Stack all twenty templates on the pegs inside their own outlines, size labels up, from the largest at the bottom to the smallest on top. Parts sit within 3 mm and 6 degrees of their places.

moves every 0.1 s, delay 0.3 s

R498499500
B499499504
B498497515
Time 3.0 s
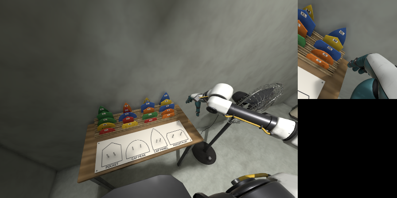C541 R571617362500600500476500597096t515488623i521606624m504606625r487607622l472604602e621565270 E486541

B496495529
B493493544
B491491555
B490489564
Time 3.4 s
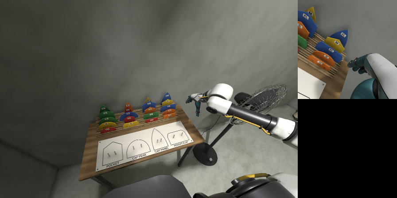C541 R571617362500600500476500597096t515488623i521606624m504606625r487607622l472604602e621565269 E486541

R499498500 B490487571
B490487573
B490487573
B490488570
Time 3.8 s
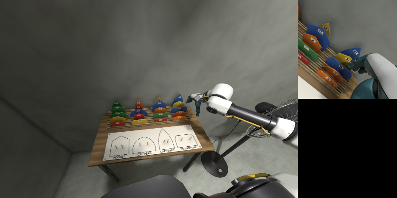C541 R571617362500600500476500597096t515488623i521606624m504606625r487607622l472604602e621565270 E486541

B490489562
B492491552
B494493541
B496495527
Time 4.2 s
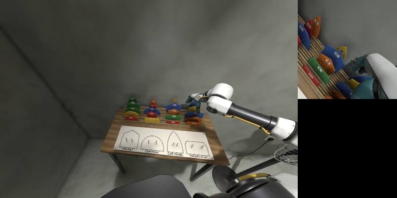C541 R571617362500600500476500597096t515488623i521606624m504606625r487607622l472604602e620565270 E486541

B498498512
hold
hold
hold
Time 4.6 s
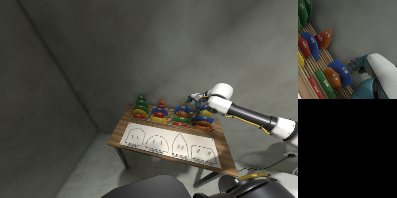C541 R571617362500600500476500597096t515488623i521606624m504606625r487607622l472604602e620565270 E486541

hold
hold
E493504
E471517
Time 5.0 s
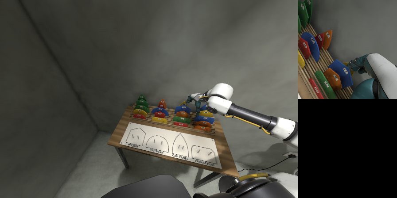C541 R571617362500600500476500597096t515488623i521606624m504606625r487607622l472604602e621565270 E486541

E442534
E421547
E419549
E440536
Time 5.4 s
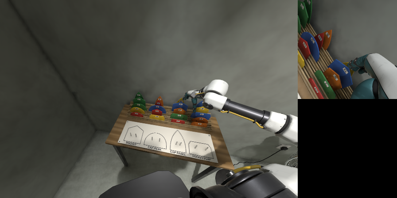C544 R558616369500600500466500594096t515488623i521606624m504606625r487607622l472604602e616564282 E480544

hold
hold
hold
hold
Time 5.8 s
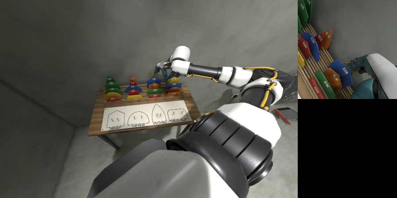C554 R518613382500600500442500582096t515488623i521606624m504606625r487607622l472604602e598561314 E465554

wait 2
R501501503497504502500t500502501i500498501m500498500r500498500l500498501e496532496
R504503507494508504500t500511501i500488501m500488500r500488500l500491505
R505506510491511506500l500492504
R508508513490513506500t500513500i500488500m500488500r500489500l500493503
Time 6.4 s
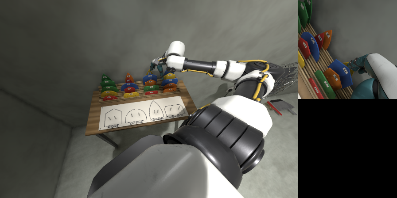C555 R514612382500600500440500580096t515488623i521606624m504606625r487607622l472604602e595564316 E463555

R508509513489515506500t500512500i500489500m500488500r500488500l501489503
R508508513489515506500t500513500i500488500m500488500r500488500l500487502
R508508513489515506500t500514500i500488500m500488500r500488500l500488501
R509508513489515507500t500512500i500489500m500488500r500488500
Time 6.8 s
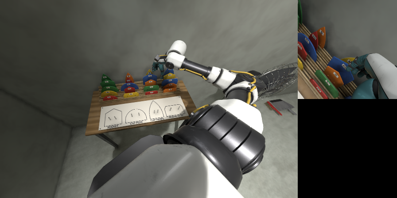C555 R517615387490599488454506588076t515501624i521592625m504593625r488594622l472593608e591578315 E463555

R509508512488516507500t500510500i500488500m500488500r500488500l500493499
R510508512488516506500t500509500i500488500m500488500r500488500l500491499
R509508512489515506500t500509500i500488500m500488500r500488500l500490500
R509508512489514506500t500510500i500494500m500495500r500495500l500495500
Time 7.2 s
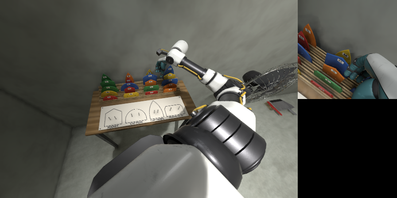C555 R520619391479595477470516594048t515515624i521578626m504579625r488580622l473579610e587583316 E463555

R509508511489514507500t500503500i500496500m500495500r500495500l500495500
R509508511489514507500t500503500
R508507509491512505500t500502499i500497499m500498499
R505504507493509504500t501511497i500493498m500496499
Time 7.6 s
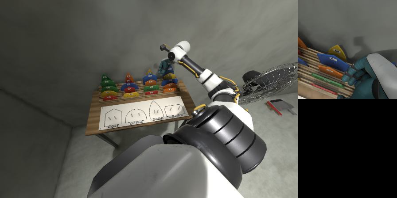C555 R523622396465588467488530595024t515526624i521565626m504566626r488566622l473569609e583587318 E463555

R502501503497505502500t500503499i500498499m500499499
R501499500499502501500t501508498i500496499m500497499
Rt499496502i500504501m500502501
hold
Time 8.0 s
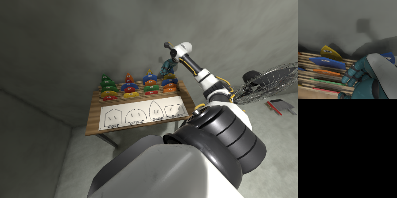C555 R526625400451579463501543590012t516533623i521560624m504562625r488564622l473566609e579589319 E463555

R499499499m500502501
hold
hold
R508499504505500500500
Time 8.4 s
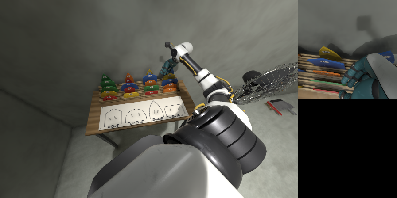C555 R526626400450579463501543590016t515532624i521562625m504563625r488564622l473566609e579589319 E463555

R517499510509499501500
R527501518513499503500
R532503523516498505500
R536505526518498505500
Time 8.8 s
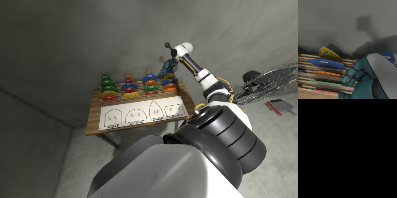C555 R527626401450579465501541591017t515531625i521563625m504563625r488564622l473566609e580588319 E463555

R537505526518498504500
R537504521519499504500
R534502516519500503500
R528500514518501503500
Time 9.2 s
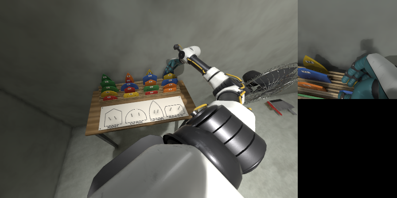C555 R539628410447582480497522597017t515531625i521563625m504563625r488564622l473566609e587581317 E463555

R519498514517503502500
R511498514514503502500
R505499512512503501500
R501499510509502501500
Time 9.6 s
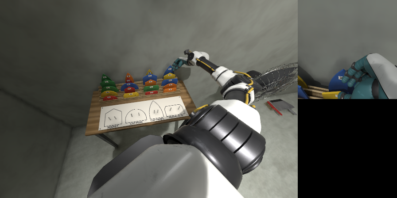C555 R553630419443582500495497600017t515531625i521563625m504563625r488564622l473566609e591576315 E463555

R499498508507502501500
hold
R499498501
hold
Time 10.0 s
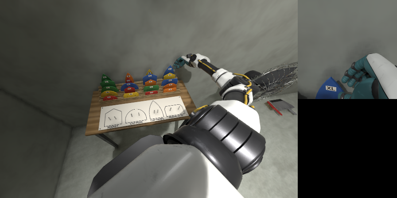C555 R556630426441579517499478598017t515531625i521563625m504563625r488564622l473566609e590579315 E463555

hold
hold
hold
hold
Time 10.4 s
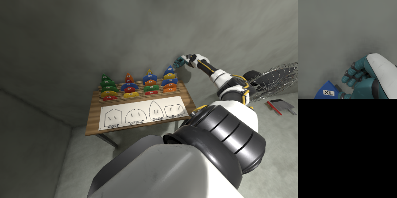C555 R556630427441578519500476597017t515531625i521563625m504563625r488564622l473566609e589580315 E463555

R498497497
R497496496
hold
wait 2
R494504502501500500500
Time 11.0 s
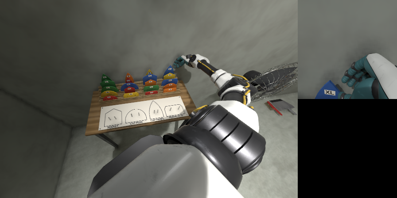C555 R556629427441578519500476597017t515531625i521563625m504563625r488564622l473566609e590579315 E463555

R489512505
R483516502
R480515499
R481513496
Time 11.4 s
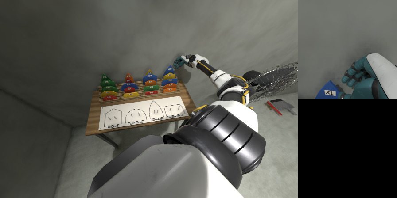C555 R554632428441578520500476597017t515531625i521563625m504563625r488564622l473566609e587583316 E463555

R483511495
R487508496
R490505497
R493502498
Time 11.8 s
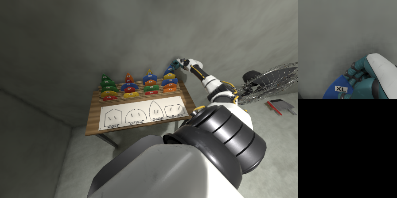C555 R547638427441578520500476597017t515531625i521563625m504563625r488564622l473566609e583590315 E463555

hold
hold
hold
Rt500506500i500496500m500495500r500494500l500495500
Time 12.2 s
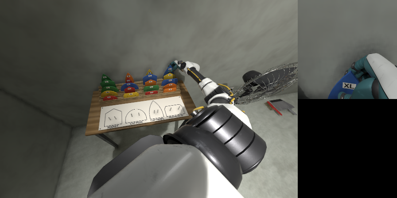C555 R545640427441578520500476597017t515531625i521563625m504563625r488564622l473566609e581593315 E463555

hold
Rt500506500i500496500m500495500r500494500l500495500
Rt500505500i500495500m500495500r500494500l500495500
Rt500505500m500495500r500494500l500495500
Rt500502500i500495500m500495500r500494500l500495500
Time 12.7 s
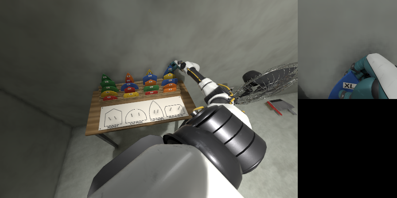C555 R545640427441578520500476597009t515536625i521560625m504559625r488559622l472562609e581593315 E463555

R499493498502497499500t500500499i500495500m500495500r500500499l500501500
R499485498507492498500i500495500m500500499
R496473497509489496500t502521493i499493497m500496498r501496498l501498500
R490464494507491495500t504537483i499486492m501493495r501496498l501498499
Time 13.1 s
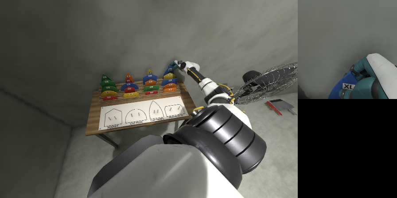C555 R545639427441578520499475597003t515536625i521554626m504554626r487554623l472558609e581592315 E463555

R480458490505492493500t507547473i498479488m501488494r501495498l501497499
R471455485504492491500t506543475i498476487m501487493r500495498l500498499
R464454482504490490500t505541475r500496498l500499500
R461456480503490489500
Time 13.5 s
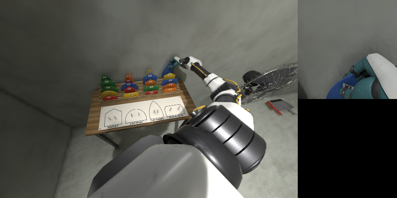C555 R541627425444580520484466593000t516541624i522555625m505554625r488553621l473556609e587584315 E463555

R460458478500490490500r501496498
R460462476496492491500
R463469475491494494500
R468480475486497496500
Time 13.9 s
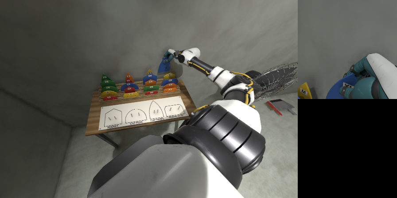C555 R527611418454587516467466588000t516541624i521555626m505553625r488552621l473555609e592575316 E463555

R475490476482499498500
R481499477481501500500
R486505478480503501500
R490510480480504501500t504540476r500497499
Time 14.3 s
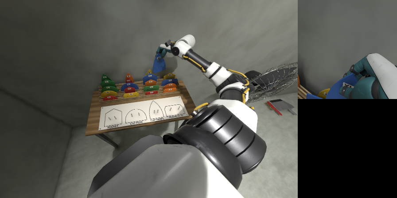C555 R516603409459591501461481590000t516541624i521555626m505553625r488552620l473555609e588577318 E463555

R492513480480505501500
R494516479481505500500
R495519478481504499500
R496523476481504499500
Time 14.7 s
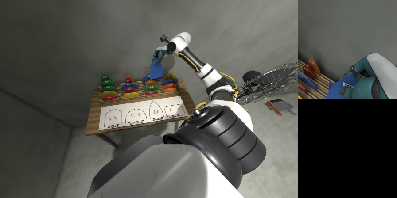C555 R511605400457588478465506593000t516541624i521555626m505553625r488552621l473555609e581584321 E463555

R496526474480504498500
R498529473481504497500t503540476m500486492r501496498
R498532472481504497500
R499535471481503496500
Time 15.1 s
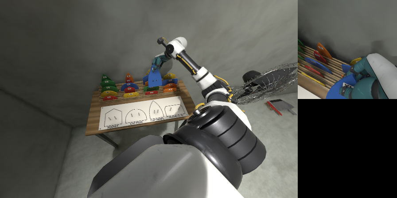C555 R509616389456578456472535589000t516541624i521555626m505553625r487552621l473555609e577590320 E463555

R499536472481503495500
R500537472480503495500
R501538474481503495500
R502538476481503495500
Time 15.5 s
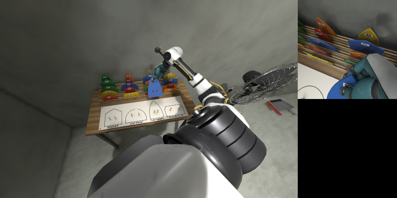C555 R508629377457566439479559578000t516541624i521555626m503553625r488551620l473555609e574597317 E463555

R503537478482503495500
R503536480482503496500
R502534484485502497500
R502529489488501497500i498474486
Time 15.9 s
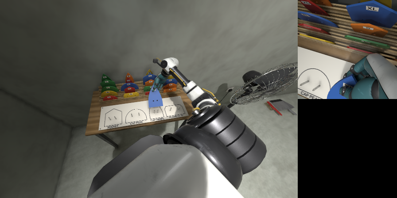C555 R509645367457550425486578561000t516541624i521555626m503553625r488551620l473555609e568605314 E463555

R501524493492501498500
R501519496
R500512498499500499500t503539477r500497499
hold
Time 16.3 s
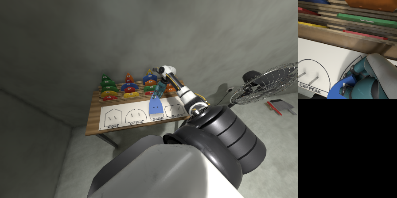C555 R510657362457537418490589545000t516541624i521555625m503553625r488551620l473555609e560610313 E463555

hold
hold
hold
R500499499
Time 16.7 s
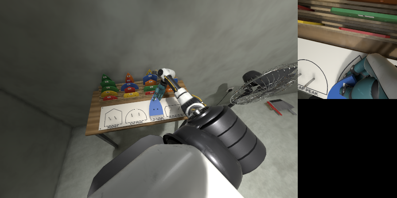C555 R510661362457537417491589544000t516541624i521555625m503553625r487551621l473555609e557611313 E463555

R501499499
hold
hold
Rt502539477m502486492
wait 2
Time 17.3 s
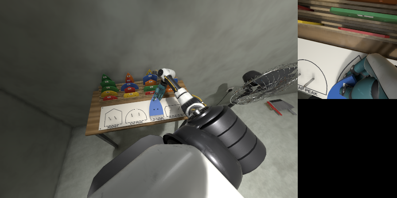C555 R511661362457537418491589545000t516541624i521555625m503553625r487551621l473555609e557611313 E463555

R500495499
R500493499
R499497500497498502500
R499502501494496503500
R498506501492495504500
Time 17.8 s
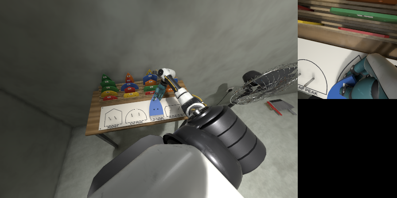C555 R511660362457537418491589545000t516541624i521555625m504553625r487551621l473555609e558611313 E463555

R498506501493495504500
R498506499495497502500
R499505498
R500506498500499500500t501539478r501496499
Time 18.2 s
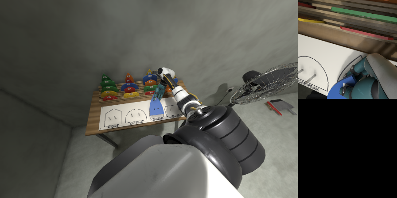C555 R511662363461527412484592535000t516541624i521555625m504553625r487551621l473555609e550609318 E463555

R500506498
R500506498502500500500
R500506498504500500500
R500506498505500501500
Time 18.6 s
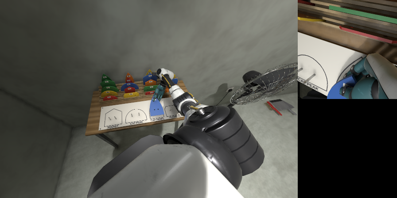C555 R510665363462525411483593533000t515541624i521555625m504553625r488551621l473555609e546609320 E463555

R500505498506500501500
R500505498506501501500
R500505498505501501500
R500503498503500500500
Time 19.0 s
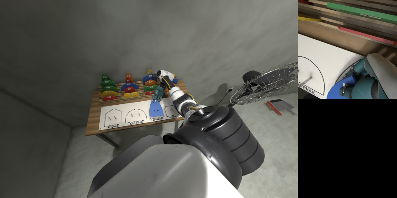C555 R511668362462530413482590539000t515541624i521555625m504553625r488551621l473555609e548610317 E463555

hold
hold
hold
R500499499t499521491i499486494m500493496r500498499
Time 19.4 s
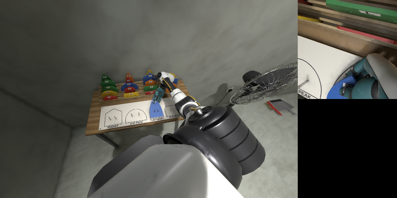C555 R511670362461534414481588543000t515541624i521555625m504553625r488551621l473555609e549612315 E463555

Rt501500500i500499500m500499500r500499500
Rt500498500i500502500m500502500r500502500l500502500
Rt500496500i501504500m500504500r500505500l500505500
Rt499490499i500510499m500510500r499512500l500508500
Ri500510499m500511500r500510500l499508500
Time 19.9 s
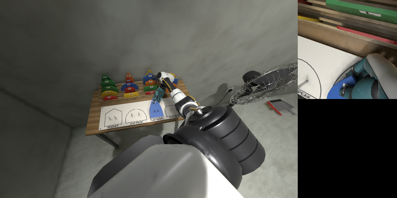C555 R511670362461534414481588543002t516538625i520556626m504554625r487551621l473556609e549612315 E463555

Rt500494499i500506500m500507500r500508500
Rt500499500m500501500
R509497501l500501501
R527496503i501499500
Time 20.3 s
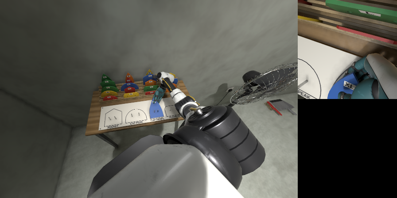C555 R511670362461534414482588543021t515529624i520567625m504564625r487562621l473565609e549612315 E463555

R539496505
R541496506
R528494506502501501500i500499500
R511490506505502502500i499498500
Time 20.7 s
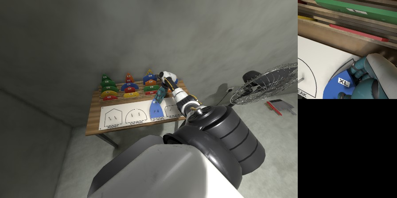C555 R520670364461534414482588543020t515530624i521567626m504563625r487563621l473566610e554609317 E463555

R489486507509503503500i499497500
R471481508512505504500
R457477509514507505500
R451476509515508506500
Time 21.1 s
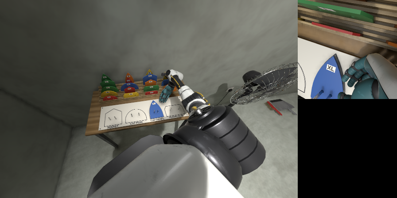C555 R525667367458538417481585549019t515530624i521565626m504563625r487563621l473566610e559607316 E463555

R447477508516508506500
R447478507516508506500
R446478508516508506500
R446479508516507505500
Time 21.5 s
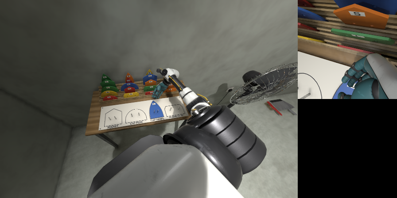C555 R506659372448550431481572567018t515530624i521563625m504563625r487563621l473566610e563610311 E463555

R446479509516507505500
R447480509517508505500
R447480511517508506500
R448480512517508506500
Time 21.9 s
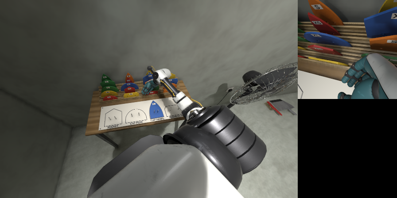C555 R484652376438560449484553583018t515530624i521563625m504563625r487563621l473566610e555617306 E463555

R448479514517507506500
R449480516517507505500
R450481518517508505500
R451482520517508505500
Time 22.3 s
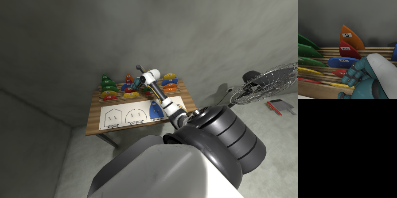C555 R463644382429564471490531594018t515530624i521563625m504563625r487563621l473566610e536623301 E463555

R451483521518507506500
R452484524517507506500
R453486525516507505500
R453488526515506504500
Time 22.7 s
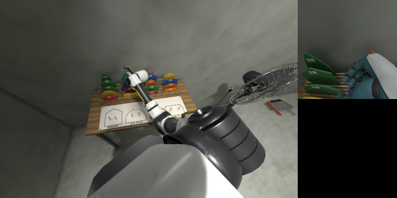C555 R443637392422562494498507600018t515530624i521563625m504563625r487563621l473566610e516622299 E463555

R456494522512505504500
R462501516508504503500
R470508507505502502500
R478511501
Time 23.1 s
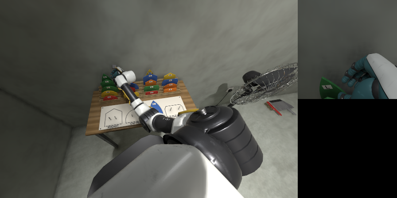C555 R426632402419557510505489599018t515530624i521563625m504563625r487563621l473566610e503617300 E463555

R486512497501501500500
R489509497
R493506497
hold
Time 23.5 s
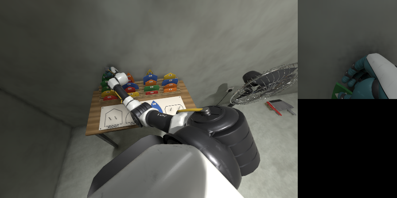C555 R414636405418555515507483598018t515530624i521563625m504563625r487563621l473566610e493608304 E463555

hold
R500498499
hold
hold
